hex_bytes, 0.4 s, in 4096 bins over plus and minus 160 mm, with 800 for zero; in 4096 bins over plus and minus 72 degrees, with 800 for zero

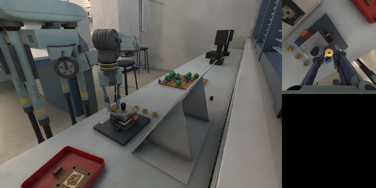R -116 274 495, 0 100 0, -95 0 -30, 24. Base. Camera 386, 0 42 91, 100 1 0

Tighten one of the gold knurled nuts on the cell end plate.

8058028027FB802D90E10800800800
